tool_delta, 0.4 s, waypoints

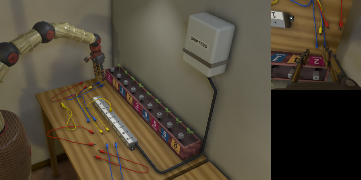R -202 1049 1724, 10 99 8, -63 0 77, 51. Base. Camera 1141, 2 56 83, 100 -3 0

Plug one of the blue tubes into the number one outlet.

R517505570500499497475 B500500500
